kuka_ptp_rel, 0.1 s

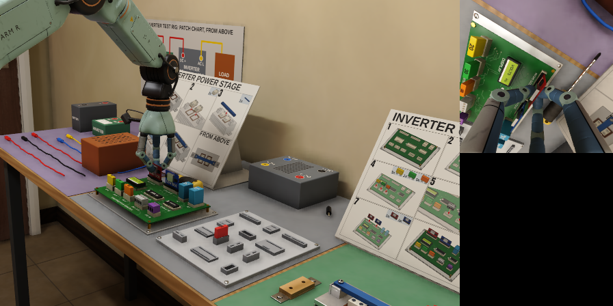R joints -23 49 70 -3 56 25, 545 247 61, -4 0 -100, 100 -1 -4, 1, tips 0 -11 145, 4 6 144, -5 6 143. Torso joints 268. Base. Camera -107 -766 451, 64 72 -28, 75 -65 5

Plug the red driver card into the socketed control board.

PTP_REL {A1 0.01, A2 0.36, A3 -0.07, A4 -0.01, A5 -0.26, A6 0.00}
GRIP(44.2)
